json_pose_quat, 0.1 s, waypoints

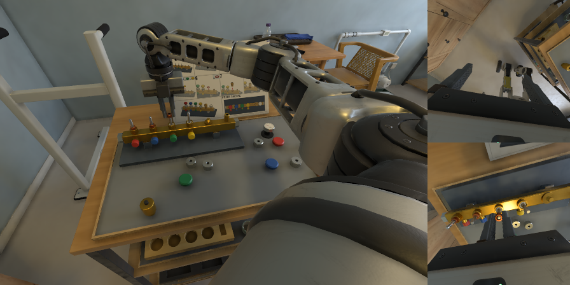R 531 -314 942, 0 0 -100, -57 -82 0, 15. L 364 275 1073, 0 0 -100, 0 -100 0, 110. Base. Head -47 43. Camera 96 -60 1269, 50 -53 -69, -73 -69 0
{"right": {"position": [0.531, -0.314, 0.942], "rotation": [0.000, -0.954, 0.298, 0.002], "gripper": 0.015}, "left": {"position": [0.364, 0.275, 1.073], "rotation": [0.000, 1.000, 0.000, 0.001], "gripper": 0.110}, "base": [0.000, 0.000, 0.000], "head": [-0.814, 0.756]}

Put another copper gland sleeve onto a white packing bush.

{"right": {"position": [0.530, -0.314, 0.913], "gripper": 0.013}, "head": [-0.808, 0.756]}
